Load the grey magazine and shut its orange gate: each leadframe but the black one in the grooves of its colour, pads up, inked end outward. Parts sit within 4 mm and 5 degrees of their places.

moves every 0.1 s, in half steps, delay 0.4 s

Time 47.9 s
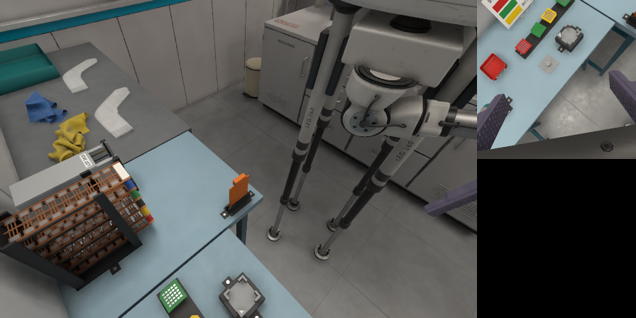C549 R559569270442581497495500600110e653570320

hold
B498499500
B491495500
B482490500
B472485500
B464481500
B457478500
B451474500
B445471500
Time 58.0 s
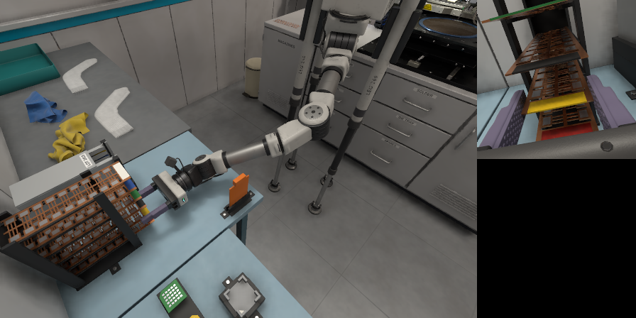C549 R427643326426502433433500574066e554613385

R575496569
R578496573e577494481
R578496573
R577496570
R570496566
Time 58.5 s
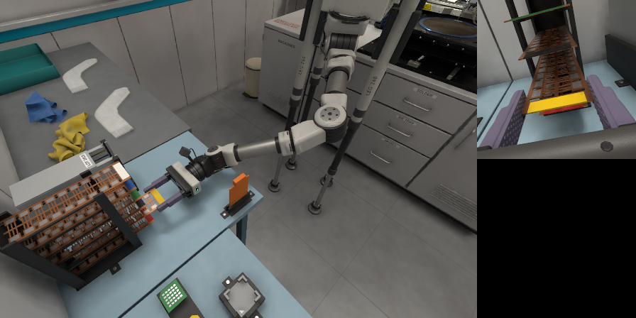C549 R438643337426503433433500574066e565611380

R560496559
R545494560
R535490566
R529484580
R522480591
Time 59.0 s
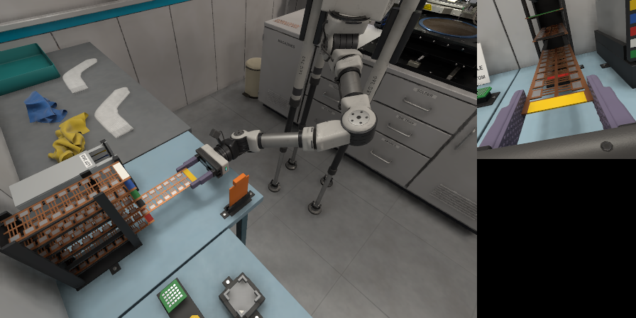C549 R458642355426503433433500574065e584611377

R500476593500504500500e474502501
R471470590500508500500
R448466583500510500500
R435466577500510500500
R432472566
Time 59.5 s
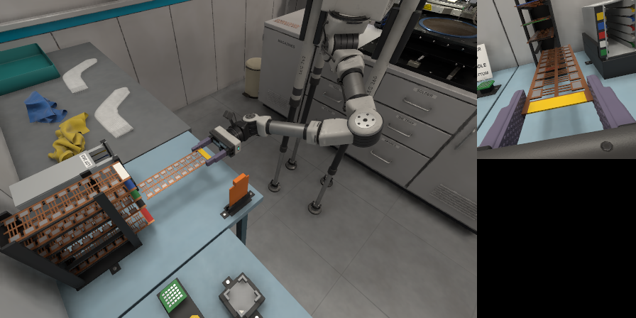C549 R467639375426503433433500574065e590613377

R436478555499504502500
R450486540
R467490527
R485496514
R495498504
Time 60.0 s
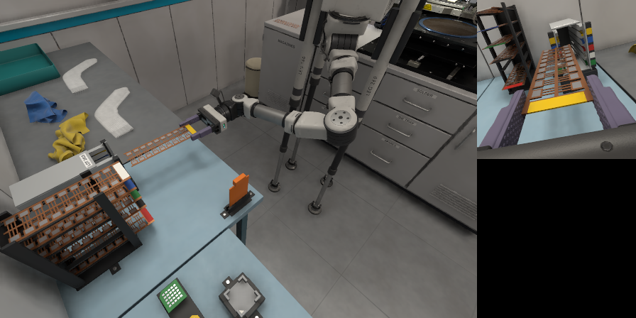C549 R452631395421504439439500579065e573613379

hold
R500498500
R498498499
R496496495
R493492489
R488494486
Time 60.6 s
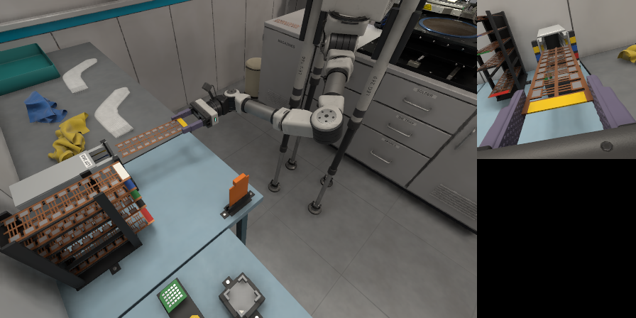C549 R446629400421503439439500579065e563613381

R485498486
R484500488
R485498491
R490498497
R497500498
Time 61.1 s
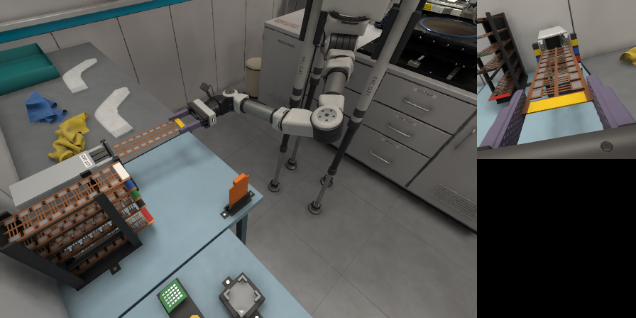C549 R444628398421503439439500579065e563613381

hold
hold
R505498496
R507498492
R499498490
R488500488
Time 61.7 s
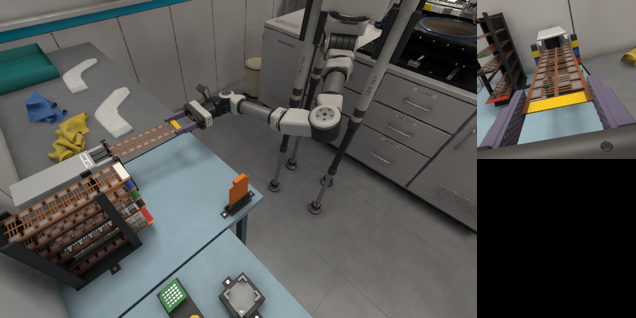C549 R441628396421503439439500579065e562612381

R471500487499492502500
R454500484497488501500
R436500471498488499500
R423500454500490500500e438490526
R417500440499494502500
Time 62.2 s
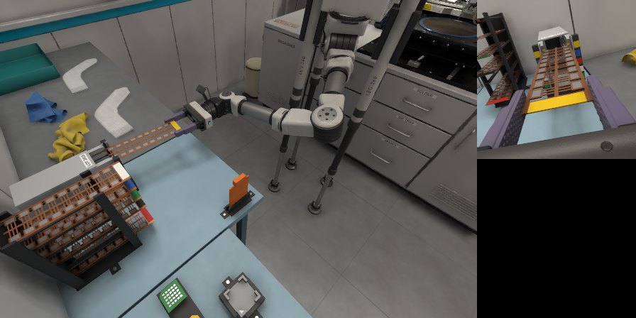C549 R441628395420503440440500580065e563612381

R419500433
R421500429
R426500432500500500500
R441500446
R460498462
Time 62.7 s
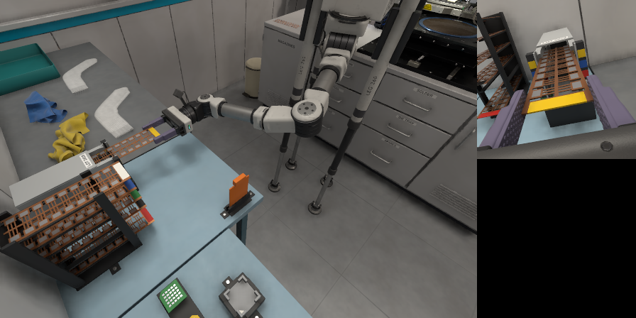C549 R424628385426502433433501574065e548611387

R479498480
hold
hold
hold
R501500498500500500523
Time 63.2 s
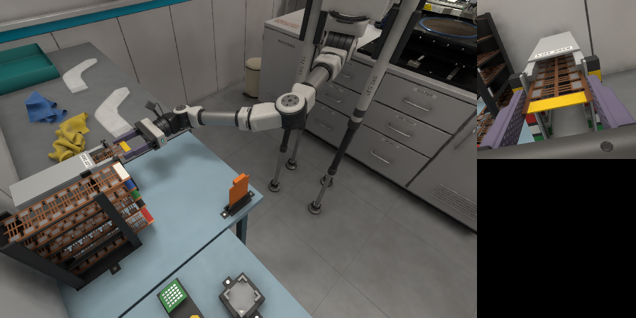C549 R406629370426502433433501574065e537610394

hold
hold
hold
hold
hold
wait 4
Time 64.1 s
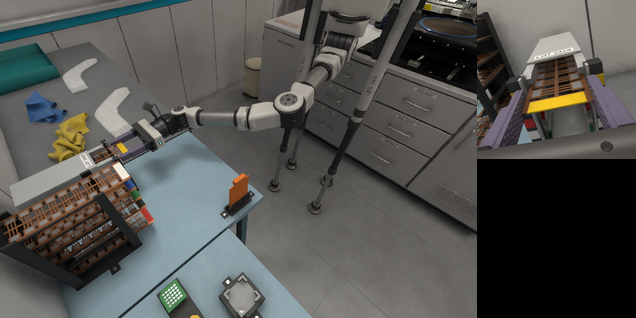C549 R406629369426503433433501574065e537609394

R508500507
R521498520502502501500
R534498525
R542500523e532498477
R544502505
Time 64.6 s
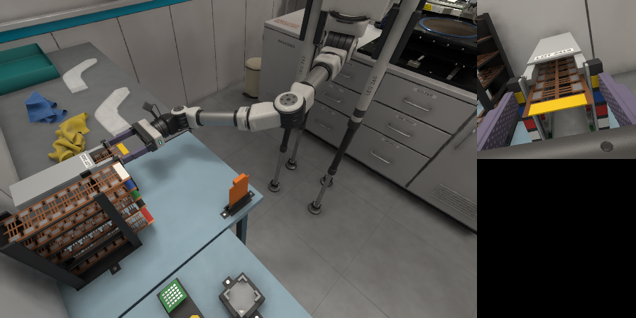C549 R406628369426502433433501574088e537609394

R540502480
R524502461
R497502458
R473502460
R459500459
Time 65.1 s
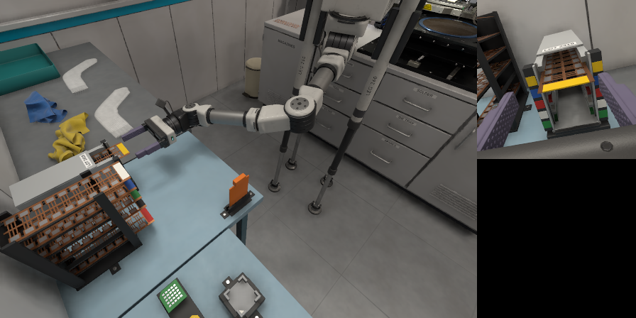C549 R415628372425503433433500575088e544610389

R460500462
R472500474
R485500486
R494500494
hold
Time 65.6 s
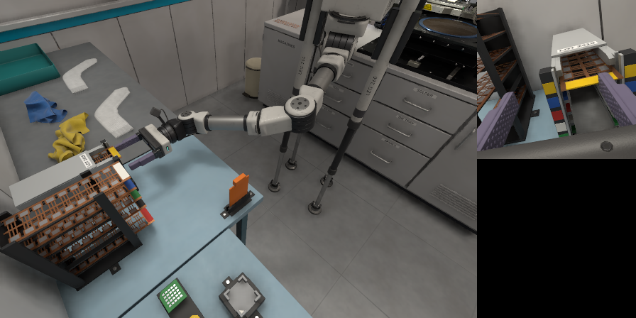C549 R411629361426502433433500574088e544609389

hold
R511500509
R524498519
R536494517
R545488504
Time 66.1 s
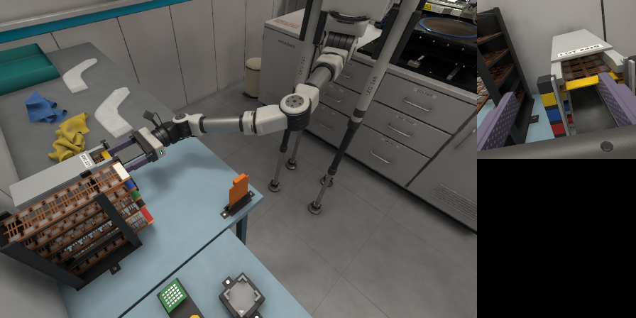C549 R408629359426502433433500575088e540609391

R551480477e549482469
R554470453
R560460436
R564458429
R564458429
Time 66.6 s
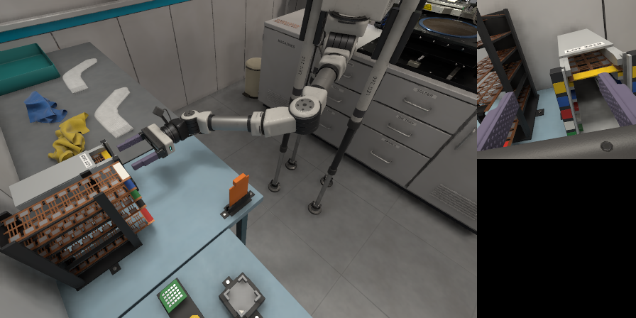C549 R417627361426503433433500575088e547609387

R557460432
R535468437
R510480441
R479490443
R458496449
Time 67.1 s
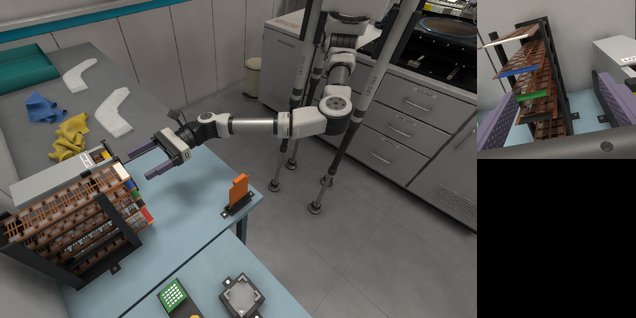C549 R433617344426502433433500575088e564602379

R457500460
R467500473
R483500485
hold
hold
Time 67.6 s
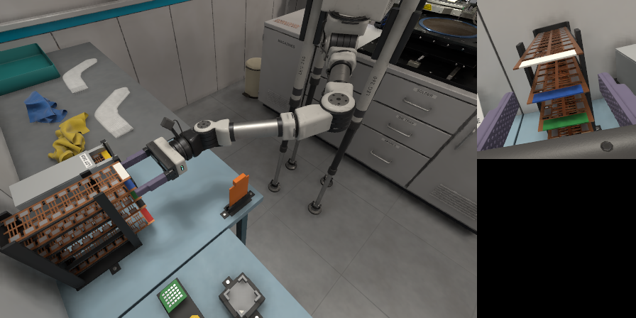C549 R430613329425502433433500575088e564599378

R499502502
hold
hold
hold
hold
hold
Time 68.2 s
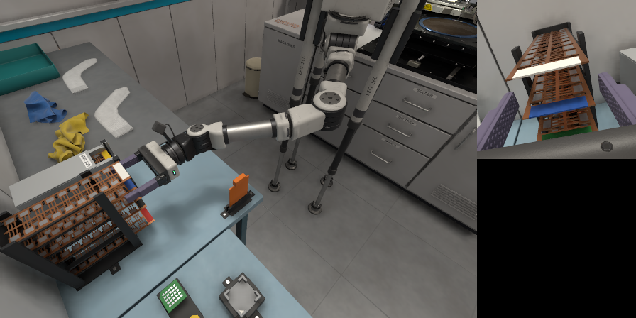C549 R427613326426502433433500575088e559599380

R500500500500500500471
hold
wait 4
R506500506
R516498516
R536496533500500500490e539492486
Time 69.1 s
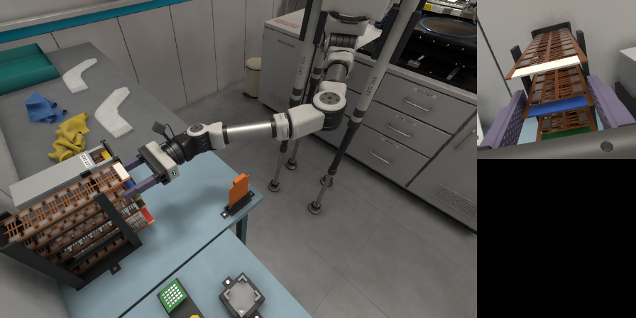C549 R427613326426502433433500574066e559599380

R560494552e561490481
R574494568e577494481
R581494575e582498484
R581496575e574500489
R581496575e570500493
